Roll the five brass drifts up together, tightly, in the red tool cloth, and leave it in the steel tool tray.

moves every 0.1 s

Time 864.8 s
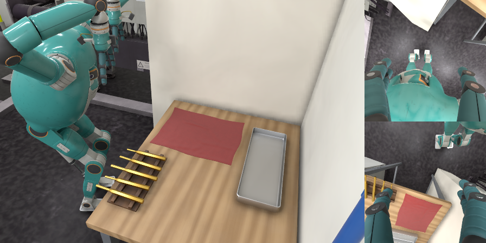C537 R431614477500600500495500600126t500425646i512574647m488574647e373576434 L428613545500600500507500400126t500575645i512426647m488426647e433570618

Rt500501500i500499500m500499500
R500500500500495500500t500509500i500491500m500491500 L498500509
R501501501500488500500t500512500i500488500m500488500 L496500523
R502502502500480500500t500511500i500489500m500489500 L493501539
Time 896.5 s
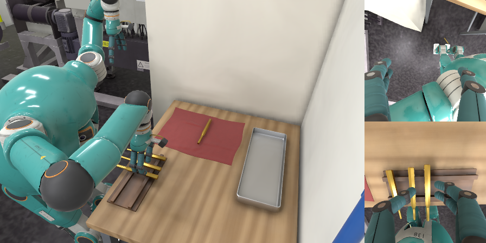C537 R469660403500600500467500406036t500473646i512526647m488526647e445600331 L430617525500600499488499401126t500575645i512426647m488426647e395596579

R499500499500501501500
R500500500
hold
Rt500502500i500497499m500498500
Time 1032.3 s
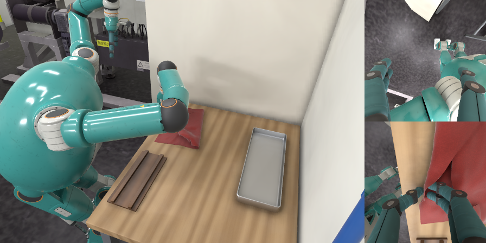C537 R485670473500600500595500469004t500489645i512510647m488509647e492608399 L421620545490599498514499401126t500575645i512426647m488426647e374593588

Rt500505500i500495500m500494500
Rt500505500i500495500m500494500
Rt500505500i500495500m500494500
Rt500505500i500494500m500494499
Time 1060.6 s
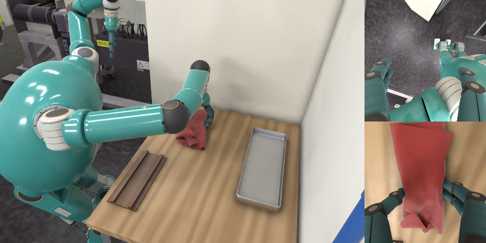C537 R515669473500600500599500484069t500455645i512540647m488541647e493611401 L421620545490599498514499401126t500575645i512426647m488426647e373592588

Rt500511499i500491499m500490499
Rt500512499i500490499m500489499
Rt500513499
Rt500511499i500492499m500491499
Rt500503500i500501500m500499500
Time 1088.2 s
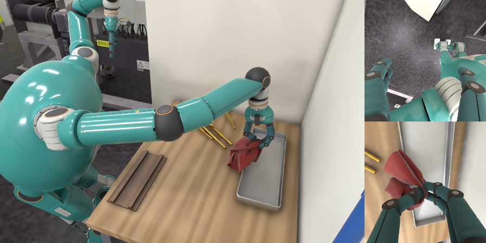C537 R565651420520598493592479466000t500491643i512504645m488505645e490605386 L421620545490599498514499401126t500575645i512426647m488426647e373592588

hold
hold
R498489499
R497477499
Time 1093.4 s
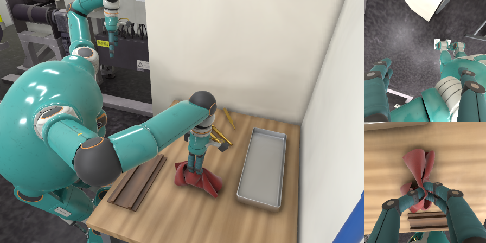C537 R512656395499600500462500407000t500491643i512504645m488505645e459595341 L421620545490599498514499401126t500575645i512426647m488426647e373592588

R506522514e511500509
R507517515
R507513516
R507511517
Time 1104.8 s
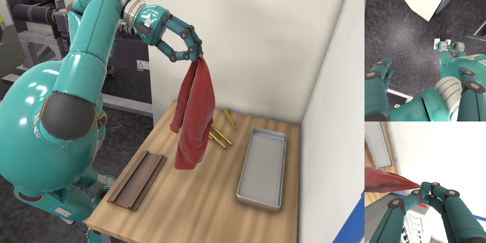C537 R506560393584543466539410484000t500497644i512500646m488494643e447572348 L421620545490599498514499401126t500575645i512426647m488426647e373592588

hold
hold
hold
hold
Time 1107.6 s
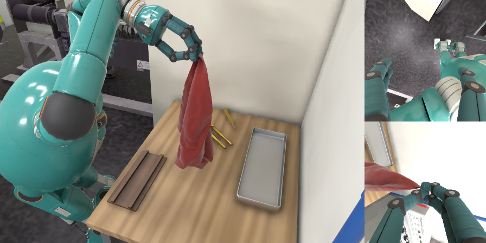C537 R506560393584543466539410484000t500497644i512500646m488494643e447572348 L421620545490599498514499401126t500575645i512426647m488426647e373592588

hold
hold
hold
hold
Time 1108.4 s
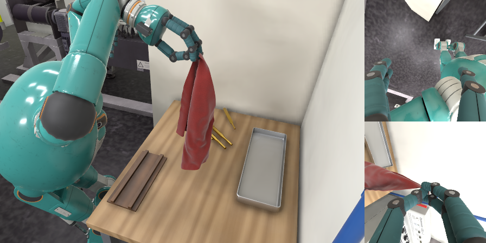C537 R506560393584543466539410484000t500497644i512500646m488494643e447572348 L421620545490599498514499401126t500575645i512426647m488426647e373592588

R501511500501500501500
R502522499501500503500e505510494
R502527499501500504500e506512494
R502528499502500504500e504511495
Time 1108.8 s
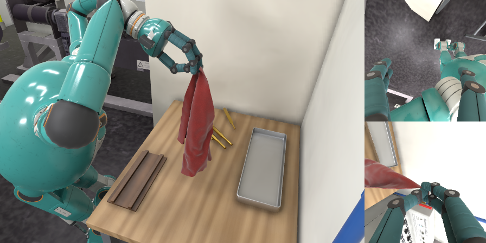C537 R507570393582547466543412482000t500497644i512500646m488494643e449575346 L421620545490599498514499401126t500575645i512426647m488426647e373592588

R502527500502500504500e504512494
R501526500502500504500e504512494
R501524499501500504500
R501519499501500503500
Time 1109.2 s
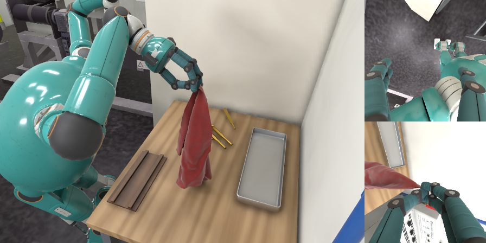C537 R507581392579552467548415480000t500498644i512500646m488494643e450580344 L421620545490599498514499401126t500575645i512426647m488426647e374592588

R501511500501500502500
hold
hold
hold
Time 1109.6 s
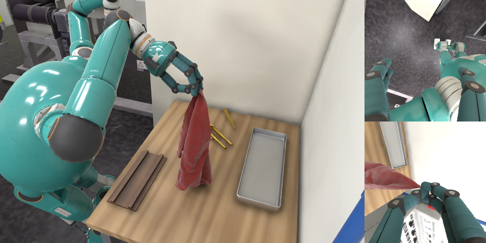C537 R508583393578553468549415480000t500498644i512500646m488494643e450581343 L421620545490599498514499401126t500575645i512426647m488426647e374592588

hold
hold
hold
hold
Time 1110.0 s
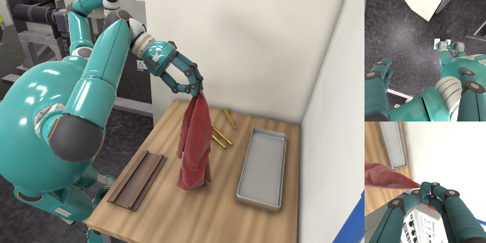C537 R508583393578553468549415480000t500498644i512500646m488494643e450581343 L421620545490599498514499401126t500575645i512426647m488426647e374592588

hold
hold
hold
hold
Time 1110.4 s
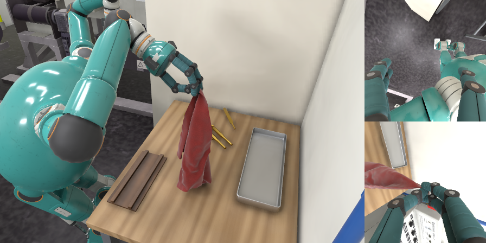C537 R508583393578553468549415480000t500498644i512500646m488494643e450581343 L421620545490599498514499401126t500575645i512426647m488426647e374592588

R500500501
R501500502 B499499499
R502500504 B498497499
R502500506500499500500 B498495498
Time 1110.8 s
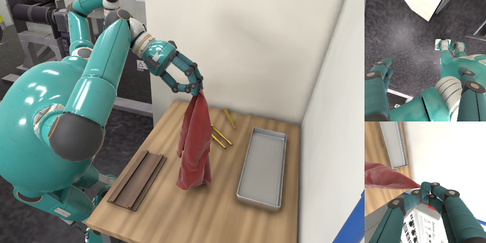C537 R508583393578553468549415480000t500498644i512500646m488494643e450580343 L421620544490599498514499401126t500575645i512426647m488426647e373592588

R503500508 B497494497
R505500511 B496493497
R505500513500499500500 B495491496
R505500514 B495490496
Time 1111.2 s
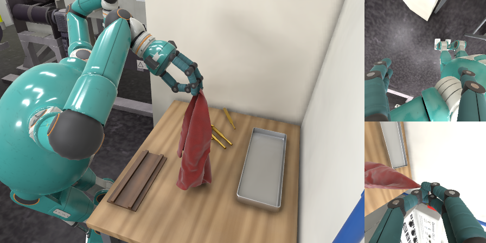C537 R507583393578553468549415480000t500498644i512500646m488494643e451578342 L420620540490599498513499401126t500575645i512426647m488426647e374592584

R506500514500499499500 B495489495
R507500517 B494488495
R507500519500498500500 B493487494
R507499519 B493487494
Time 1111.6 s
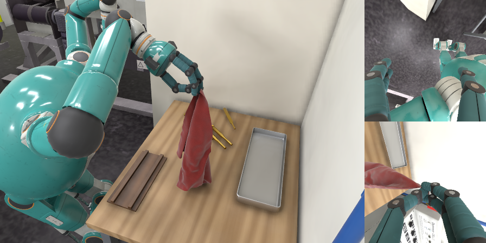C537 R508583393579553468549415480000t500498644i512500646m488494643e452576341 L420620533490599498511499401126t500575645i512426647m488426647e374592579

R507499519 B493487494
R508500521500499500500 B493486494
R509500521500498500500 B493486494
R508500520 B492486494
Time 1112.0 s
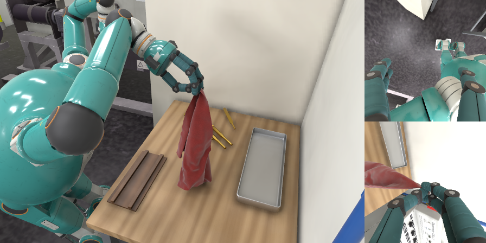C537 R508583393578553468549415480000t500498644i512500646m488494643e452574341 L419620526490599498509499400126t500575645i512426647m488426647e374592573

R507500519500499499500e507493515 B492486494
R507500520500498499500 B493486494
R507500519500498500500 B494487494
R508501518 B494488494
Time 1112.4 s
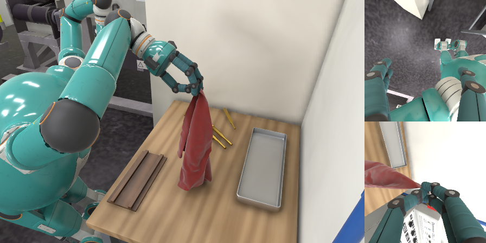C537 R508583393578553468549415480000t500498644i512500646m488494643e451571340 L418620519490599499508499400126t500575645i512426647m488426647e373592566

R507499517500499500500 B494488495
R505499515 B494489496
R505499513500499499500 B495491496
R505500512 B496492496
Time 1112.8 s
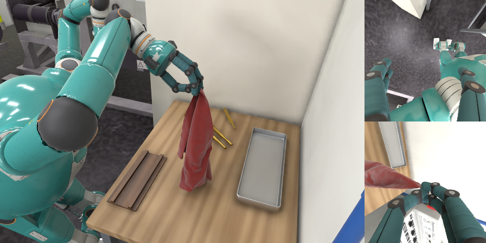C537 R508582392579553468549415480000t500498644i512500646m488494643e451570340 L417620514490599499506499400126t500575645i512426647m488426647e373592561

R504500511500499500500 B496493497
R503500508 B497494497
R502500505500499500500 B498496498
R502500504 B499498499
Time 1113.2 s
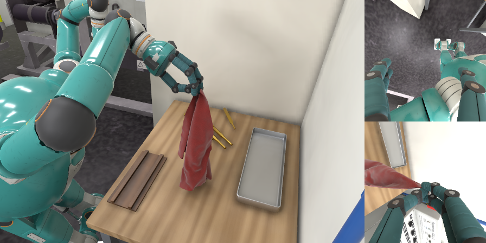C537 R507583392579553468549415480000t500498644i512500646m488494643e450570339 L416620511490599499505499400126t500575645i512426647m488426647e373592559

hold
hold
hold
hold
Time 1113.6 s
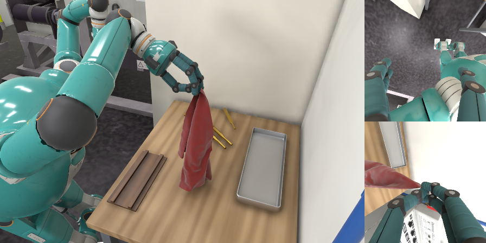C537 R508583393579553468549415480000t500498644i512500646m488494643e450570339 L416620511490599499505499400126t500575645i512426647m488426647e373592559

hold
hold
hold
hold
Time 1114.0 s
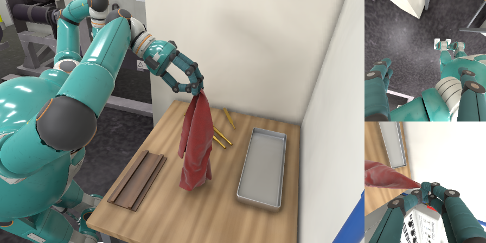C537 R508583393579553468549415480000t500498644i512500646m488494643e450570339 L416620511490599499505499400126t500575645i512426647m488426647e373592559

hold
hold
hold
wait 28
L502501499
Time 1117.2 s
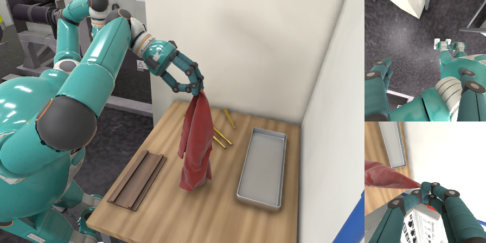C537 R508583393579553468549415480000t500498644i512500646m488494643e450570339 L417620511490599499505499400126t500575645i512426647m488426647e373592559

L508502498498500498500
L515504495497501496500e510504504
L523506492496501494500e518507507
L531507489494501492500e524508507
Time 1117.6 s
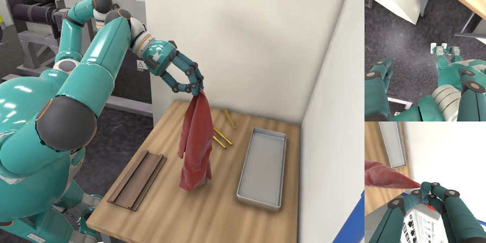C537 R508583393579553468549415480000t500498644i512500646m488494643e450570339 L425622508497600494504494400126t500575645i512426647m488426647e378594560

L538508484493502491500e528508507
L544508478492503490500e534506505
L548508472491503489500e538506503
L551507466491504487500e542504500
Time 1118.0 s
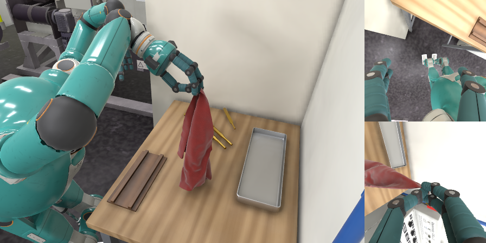C537 R508583393579553468549415480000t500498644i512500646m488494643e450570339 L445625497511598481498481402126t500575645i512426647m488426647e393597562

L552506459492505486500e545500495
L551504451492506485500e546495490
L548502445493508484500e547491484
L543502441494510484500e546488479
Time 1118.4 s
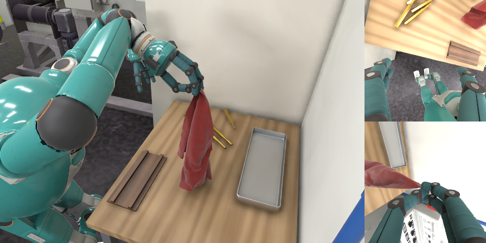C537 R508583393579553468549415480000t500498644i512500646m488494643e450570339 L468627475528591469482473405126t500575645i512426647m488426647e415595558

L537502437495511483500e543483474
L531502435496512483500e539479470
L523503436498514484500e535476466
L516504439499515485500e529475464
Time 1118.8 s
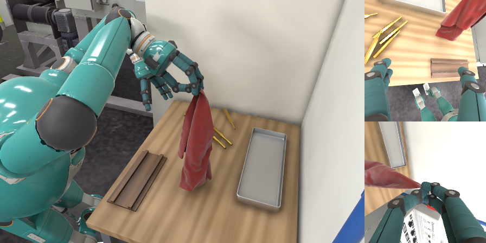C537 R508583393579553468549415480000t500498644i512501646m488494643e450570339 L480628446541581458457477413126t500575645i512426647m488426647e433586544

L510506443499515485500e522474463
L504507449500515486500e516475463
L499508456502514488500e512476464
L497509463502513489500e508479467
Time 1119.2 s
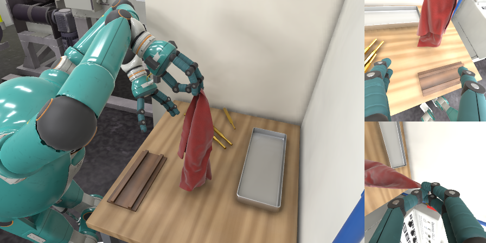C537 R508583393579553468549415480000t500498644i512501646m488494643e450570339 L482631424546574450436489424126t500575645i512426647m488426647e441575527

L496509470502512491500e504481471
L496509477503511493500e501483475
L497507484502508495500e500487480
L497506489502506496500e500492487
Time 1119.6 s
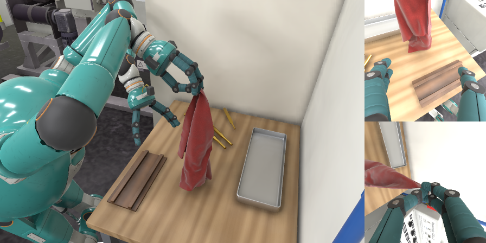C537 R508582393579553468549415480000t500498644i512501646m488494643e450570339 L480635415545571446425498434126t500575645i512426647m488426647e442567516

L498503494e500496492
Le500499498
hold
L500500500
hold
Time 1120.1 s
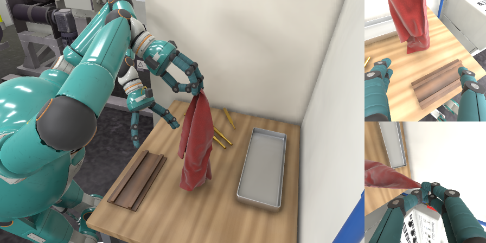C537 R508583393579553468549415480000t500498644i512501646m488494643e450570339 L480635414545571446424500435126t500575645i512426647m488426647e442566513

L500500500500501500500
hold
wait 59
Lt500498500i500503500m500503500
Lt500502499i500504501m500504501
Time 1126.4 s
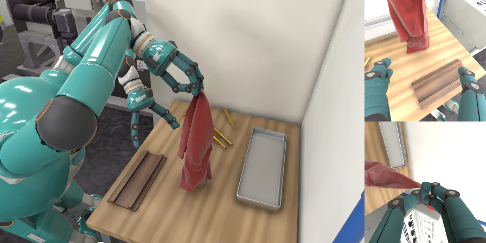C537 R508583393579553468549415480000t500498644i512501646m488494643e450570339 L480635414545571446423500436126t500575645i512426647m488426647e442566514

Lt500487504i500518505m500518505
Lt500479507i500518505m500518505
Li500518504m500518504
Rt500520488 Lt500485503i500519502m500519502
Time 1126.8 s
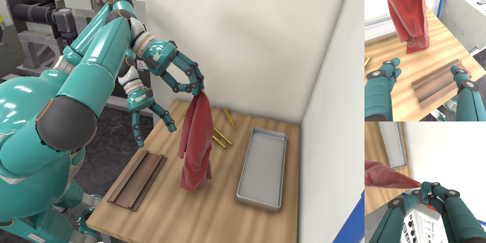C537 R508583393579553468549415480000t500498644i512502646m488494643e450570339 L480635414545571446423500436097t500558651i512444651m488444651e442566514

Li500516501m500516501
Lt500495500i500514500m500514500
Lt500494500i500510499m500511499
Lt500493500i500508499m500508499
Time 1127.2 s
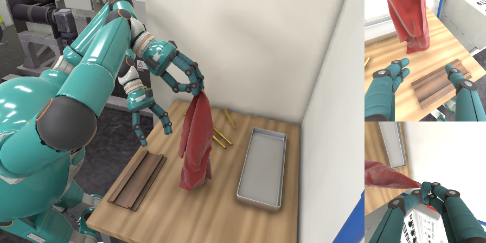C537 R508583393579553468549415480000t500498644i512502647m488494643e450570339 L480635414545571446423500436071t500550652i512461652m488461652e442566514

Lt500492499i500507498m500507498
Lt500491498i500506498m500506498
Lt500491498i500506498m500505498
Lt500491498i500506498m500505498
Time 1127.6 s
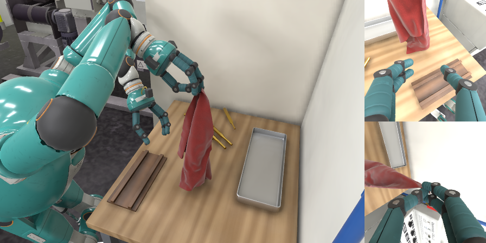C537 R508583393579553468549415480000t500498644i512502647m488494643e450570339 L480635414545571446423500436052t500539650i512469650m488469650e442566514

L503500497498499498500t500506495i500509497m500509497
L507500492495499496500t500500495e511512500
L511500488493499494500t500493496e517519500
L513499487492498493500t500487498e517519498
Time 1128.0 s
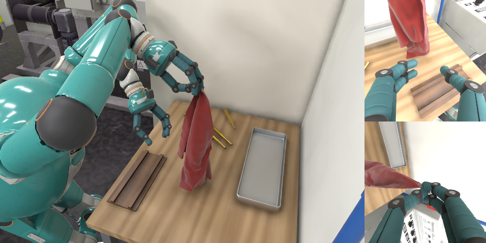C537 R508583393579553468549415480000t500498644i512502647m488494643e450570339 L482635411548566443424500435044t500539646i512477647m488477647e446571514

L512499486492498493500t500488500
L512499486492498493500t500499500i500502499m500502499
L512499487492498493500t500494498i500508498m500507498
L510499489493499494500t500499500i500501500m500501500
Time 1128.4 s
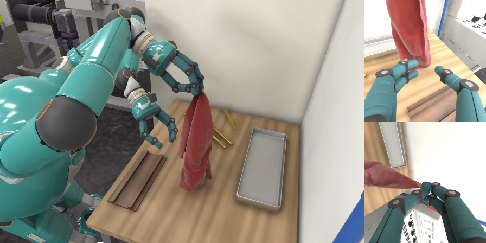C537 R508583393579553468549415480000t500498644i512502647m488494643e450570339 L488634404558552437426500433030t500528645i512480646m488480646e453579511

L507499493496499496500t500492498i500504499m500504499
L503500497498499498500t500500501i500496501m500496501
Lt500499500i500499500m500499500
Lt500501501i500496501m500496501
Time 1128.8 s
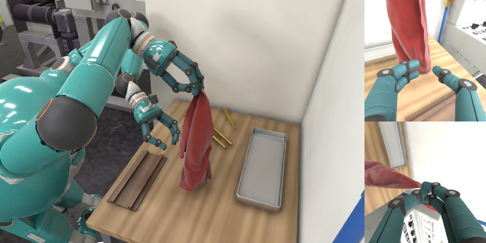C537 R508583393579553468549415480000t500498644i512502647m488494643e450570339 L490634402560547435427500432026t500524645i512480646m488480646e456582511

hold
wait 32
L501500500i500501500m500501500
L504500496t500499500
L507501492t500493498i500506498m500506498
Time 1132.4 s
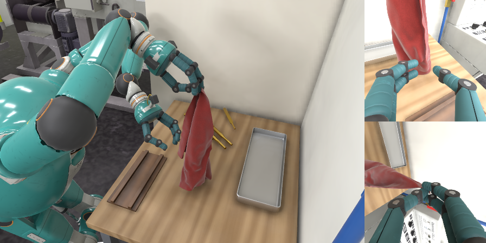C537 R508583393579553468549415480000t500498644i512502647m488494643e450570339 L491634402560547435427500432028t500523645i512479647m488479647e456583510

L508501491t500499500i500501500m500501500
L509501490t500493498i500506498m500506498e503499490
L509501490t500500501i500500501m500500501
L509501490t500497500i500502500m500502500
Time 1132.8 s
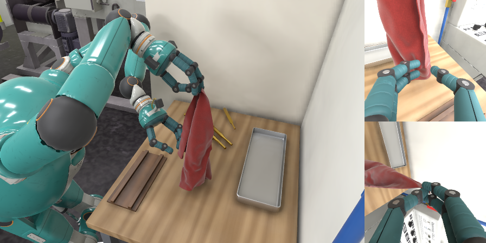C537 R508583393579553468549415480000t500498644i512502647m488494643e450570339 L495634397560547435427500432018t500518644i512483645m488483645e458583505

L509501491t500502501i500498501m500498501
L508500492t500502501
L504501495t500502501
hold
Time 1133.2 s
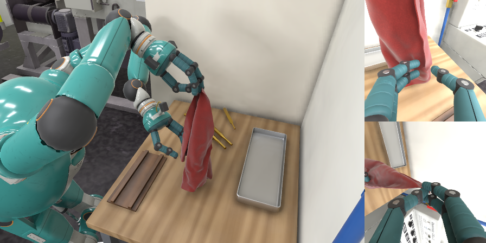C537 R508583393579553468549415480000t500498644i512502647m488494643e450570339 L498635394560547435427500432021t500520645i512481646m488481646e459584502

hold
hold
hold
hold
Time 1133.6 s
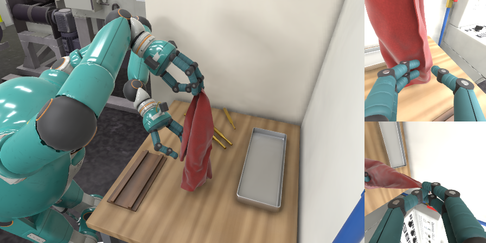C537 R508583393579553468549415480000t500498644i512502647m488494643e450570339 L498635394560547435427500432022t500520645i512481646m488481646e459584502

hold
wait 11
L501501497
L501502493
L501502492
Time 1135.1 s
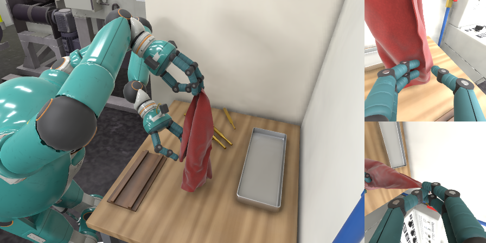C537 R508583393579553468549415480000t500498644i512502647m488494643e450570339 L498635392560547435427500432022t500520645i512481646m488481646e460584501

L501502493
L501501495
L500501497
hold
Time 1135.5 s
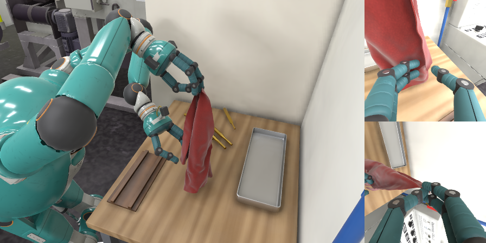C537 R508583393579553468549415480000t500498644i512502647m488494643e450570339 L499636390560547435427500432022t500520645i512481646m488481646e461585499

L500500499
hold
hold
hold
hold
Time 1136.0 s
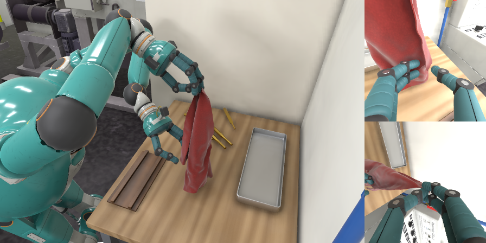C537 R508583393579553468549415480000t500498644i512502647m488494643e450570339 L499636390560547435427500432022t500520645i512481646m488481646e461585498

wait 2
Lt500498500i500502500m500502500
Lt500495500i500504500m500504500
hold
Lt500495500i500504500m500504500
Lt500495500i500504500m500504500
